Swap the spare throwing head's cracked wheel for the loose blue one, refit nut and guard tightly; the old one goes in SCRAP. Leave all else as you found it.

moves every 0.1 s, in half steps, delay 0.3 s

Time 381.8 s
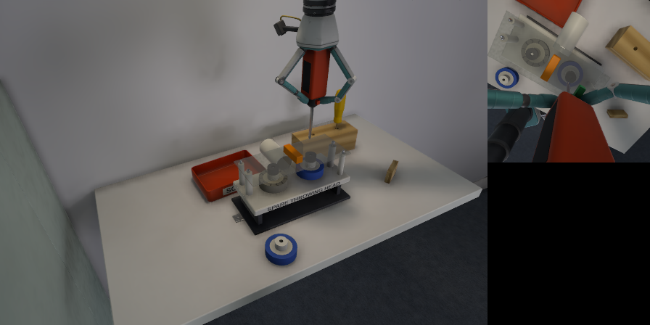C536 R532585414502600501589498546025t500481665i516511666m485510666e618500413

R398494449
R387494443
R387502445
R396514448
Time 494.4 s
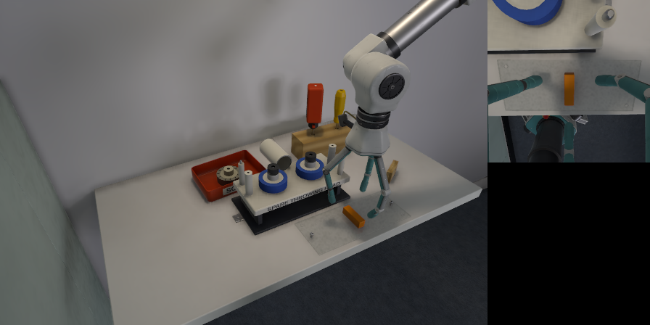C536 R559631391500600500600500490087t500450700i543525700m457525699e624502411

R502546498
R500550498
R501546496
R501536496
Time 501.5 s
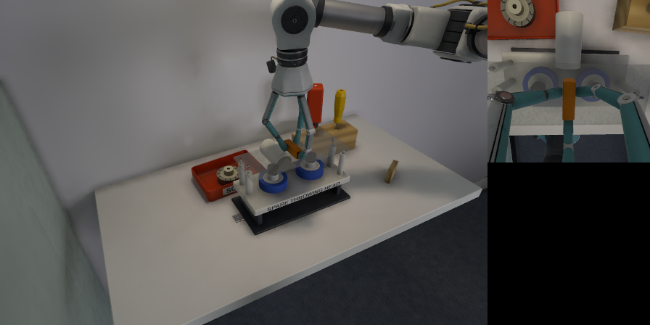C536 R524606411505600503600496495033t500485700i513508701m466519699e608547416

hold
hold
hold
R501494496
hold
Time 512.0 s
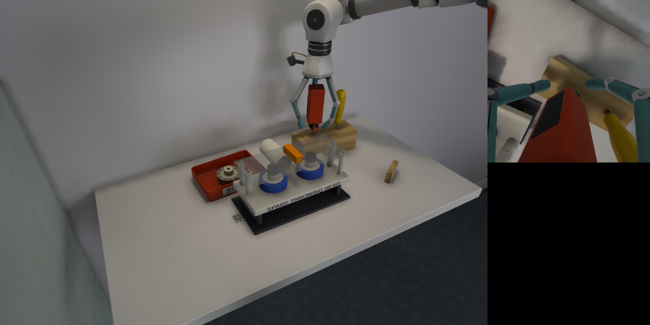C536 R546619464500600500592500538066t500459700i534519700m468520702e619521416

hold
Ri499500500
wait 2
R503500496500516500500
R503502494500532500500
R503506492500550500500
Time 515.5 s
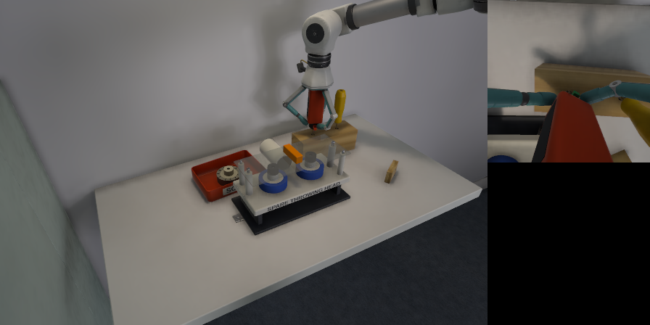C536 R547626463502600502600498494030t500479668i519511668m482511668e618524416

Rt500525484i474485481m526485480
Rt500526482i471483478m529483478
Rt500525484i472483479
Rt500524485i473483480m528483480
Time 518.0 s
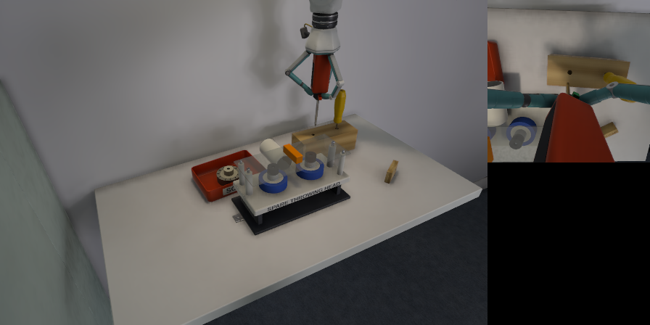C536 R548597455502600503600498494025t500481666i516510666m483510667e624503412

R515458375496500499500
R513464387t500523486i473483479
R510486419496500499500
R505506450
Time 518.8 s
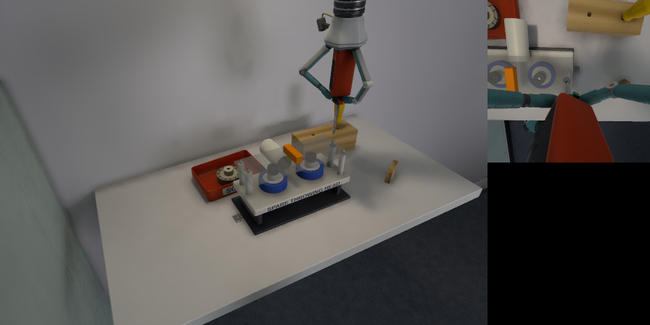C536 R551589423502600501600498494025t500481666i516509666m483510667e632488403

hold
hold
hold
R501498496
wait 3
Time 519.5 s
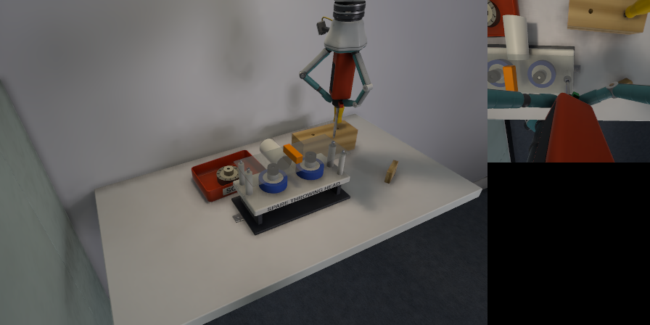C536 R551590423502600500600498494025t500481666i516509666m483510666e632488403

hold
R500500498t500523487m528481478
R500504498502500502500
R500506498
R502506498
R503506496
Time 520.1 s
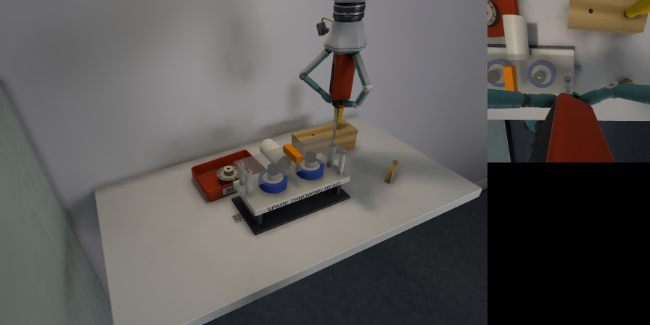C536 R551590423502600500600498494025t500481666i516509666m483510666e632489403

R501508496502500500500
hold
hold
hold
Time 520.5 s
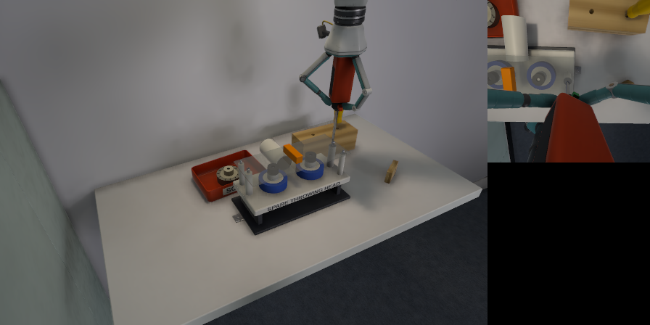C536 R551592423501600501600499494025t500481666i516509666m483510666e632489403

R500506500
R500510498
R500514498
R500518498
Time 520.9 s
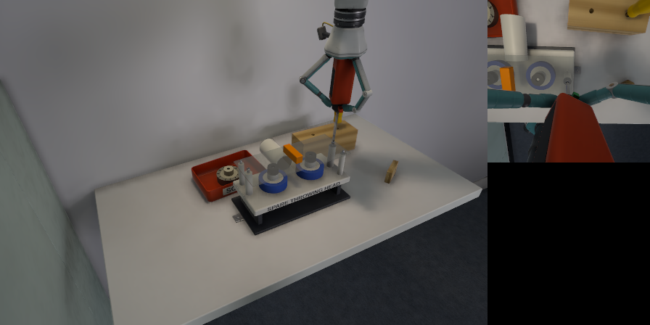C536 R551593423502600501600498494025t500481666i516510666m483510666e632489404

R500520500
Rt500525484i473484481m529483481
hold
hold
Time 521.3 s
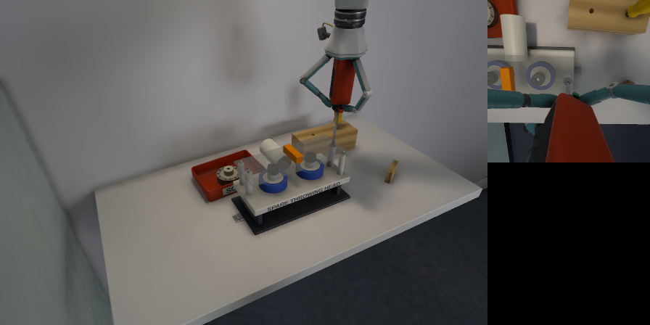C536 R551593423501600502600499494025t500481666i516509666m483510666e632489404

R500520500
hold
hold
hold
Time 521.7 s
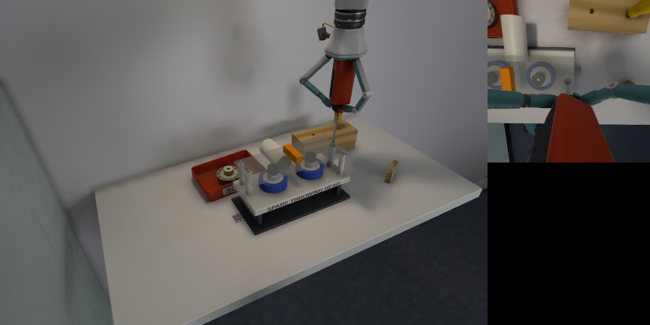C536 R551593423501600502600499494025t500481665i516510666m483510666e632489404

hold
hold
hold
R500520500
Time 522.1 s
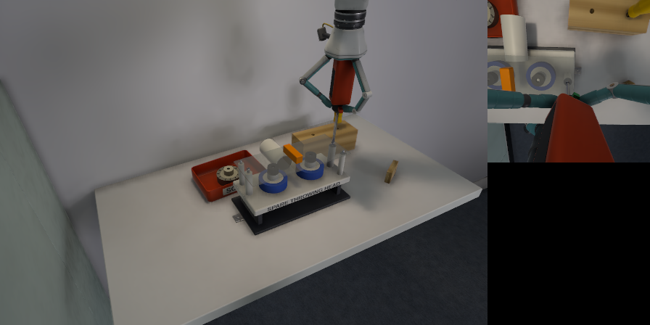C536 R551593423501600501600499494025t500481665i516510666m483510666e632490404

hold
hold
hold
hold
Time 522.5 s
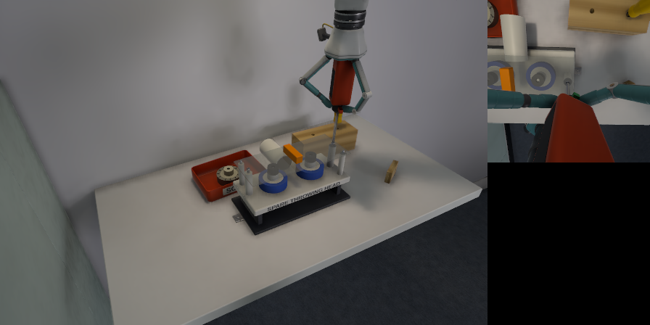C536 R551593423501600501600499494025t500481665i516510666m483510666e632490404

hold
hold
R500518498
hold
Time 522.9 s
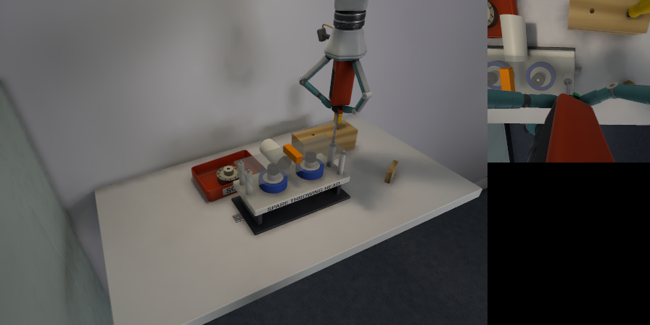C536 R551594423501600501600499494025t500481665i516510666m483510666e632490404

R500518498
hold
hold
hold
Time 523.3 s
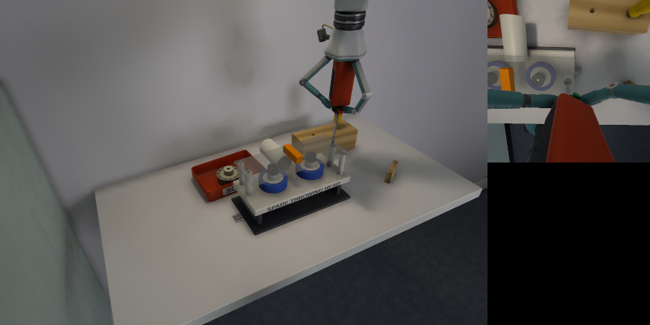C536 R551594423501600501600499494025t500481665i516510666m483510666e632490404

R500506500
R502498500
R502496500
hold
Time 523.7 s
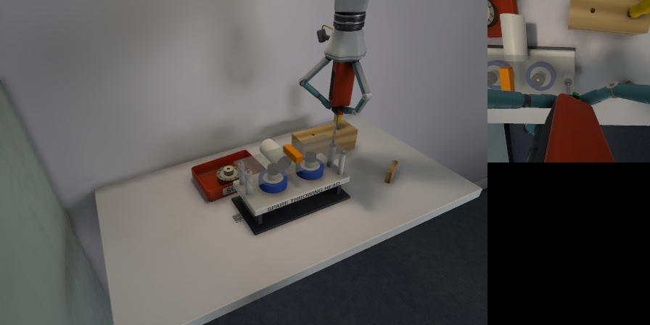C536 R551594423501600501600499495025t500482665i516509666m484511666e631490404

hold
R500486500
R498474500i470486480m526480479
R487456494
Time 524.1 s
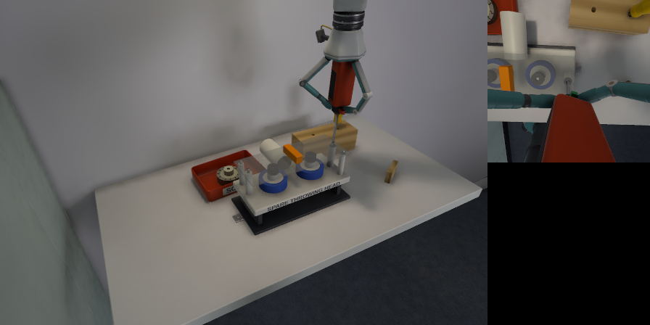C536 R551594423502600501600498496025t500482665i517508666m485512667e631490404

R470440487
R438438471
R414468453i472484479m528482479
R406490452
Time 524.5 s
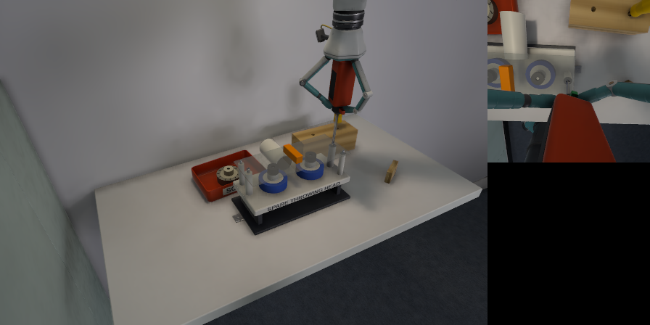C536 R550591423502600501600498495025t500482665i517509667m484512667e631489404

R413496457
R427496463
R433494464e440518523
R429494463e426462507
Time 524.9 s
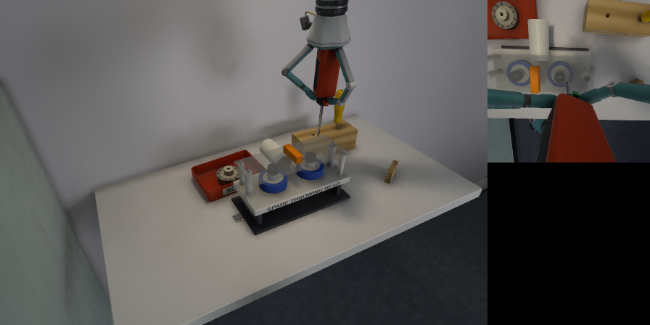C536 R537586417502600501600498494025t500482665i517509667m484512667e621498411

R423494460e415432498
R414494455e404428492
R400496449
R393498446
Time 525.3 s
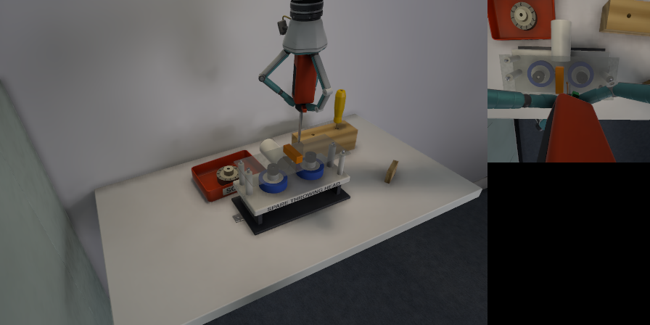C536 R525586411502600501600498494025t500482665i517509667m484512667e608494414

R391500445
R406506452
R438516467
R470520481
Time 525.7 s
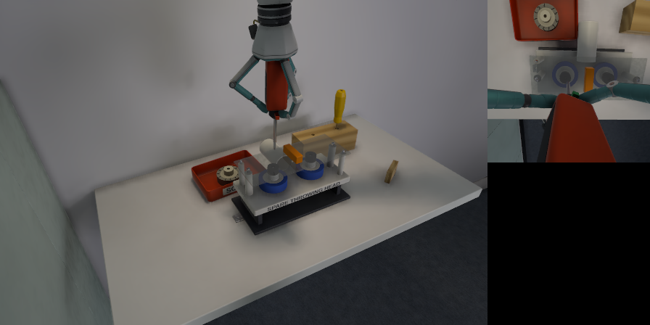C536 R508586403502600502600498494025t500482665i517509667m485512667e587482410

R491514493
hold
hold
hold
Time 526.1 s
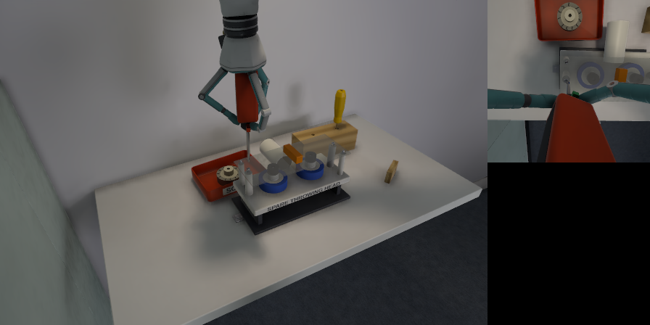C536 R498589398502600502600498494025t500482665i517509667m485512667e577481408

Rt500524484i472483480m528483480
hold
hold
R501500496498500500500
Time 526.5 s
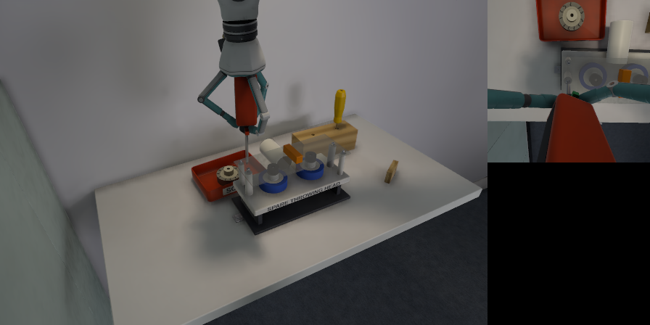C536 R497590398501600501600499494025t500482665i517509667m485512667e577481409

R501504496496500497500
R501506496
R500506498496500497500
R501506496
R503506496
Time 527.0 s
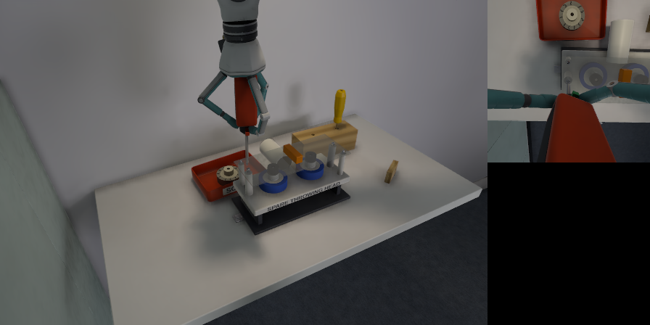C536 R498591398502600500600498494025t500482665i517509667m485512667e577482409

R503504496
hold
hold
R500506498
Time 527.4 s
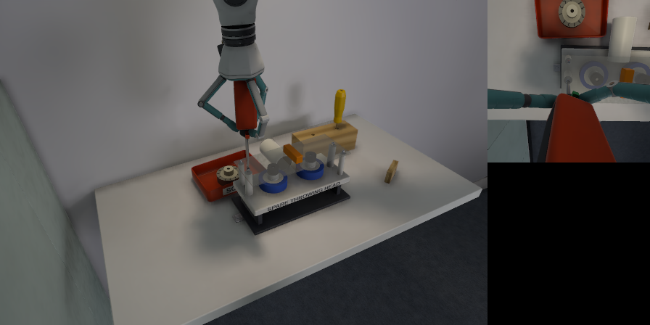C536 R498593398503600499600497494025t500482665i517509667m485512667e576482409

R500512498
R502516498
R502520498
hold
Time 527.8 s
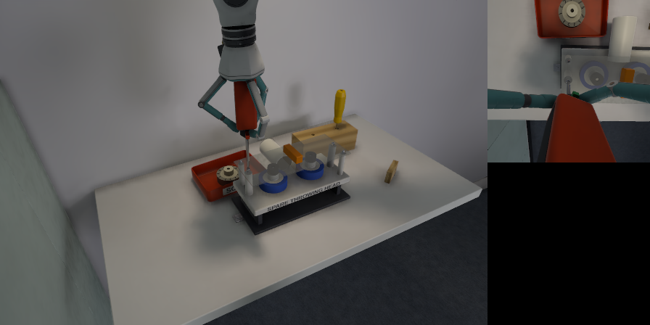C536 R497593398503600499600497494025t500482665i517509667m485512667e576482409

Rt500523485i471484480m527481480
R502520500
hold
hold
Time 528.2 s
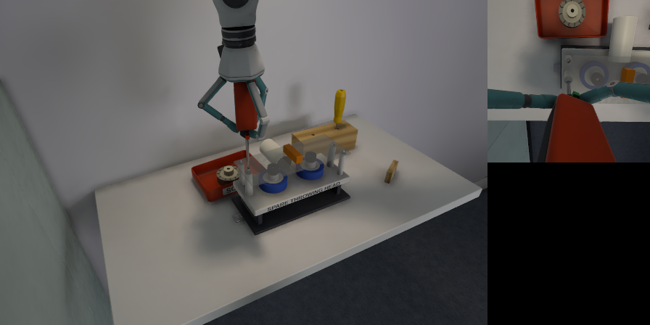C536 R497593398503600499600497494025t500482665i517509666m485512666e575482409

hold
R504520499
hold
hold
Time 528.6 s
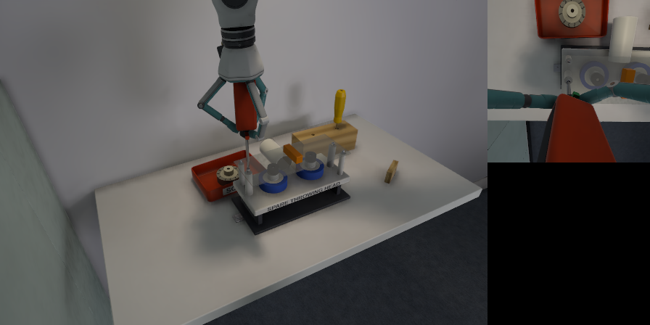C536 R497593398503600499600497494025t500482665i517509666m485512666e575483409

hold
R502520498
hold
hold
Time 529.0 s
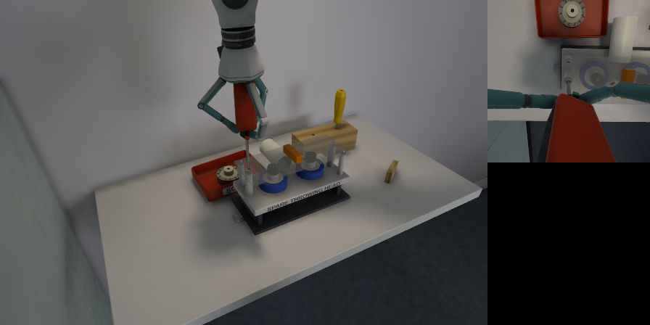C536 R497593398503600499600497494025t500482665i517509666m485512666e575483409

hold
R504520499
hold
hold
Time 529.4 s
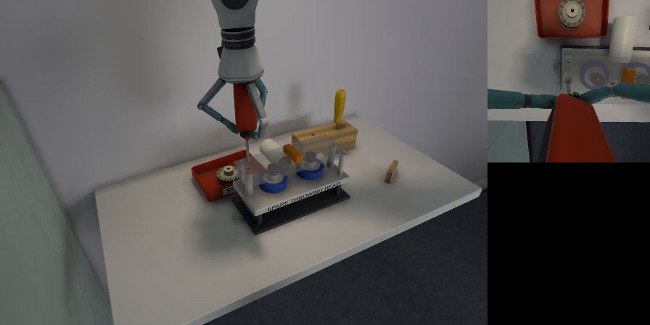C536 R497593398503600499600497494025t500482665i517509666m485512666e575483409

hold
R502520498
hold
hold
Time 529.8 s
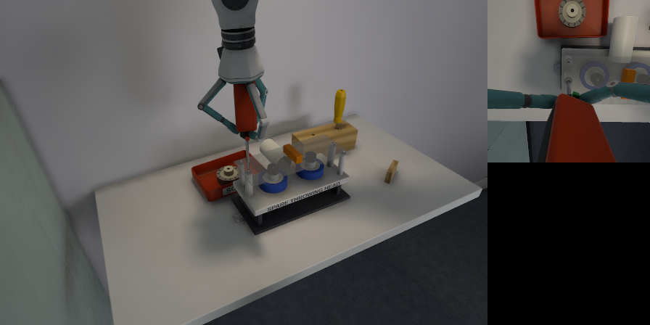C536 R497594398503600499600497494025t500482665i517509666m485512666e575483409

hold
hold
R502516498
R504506499
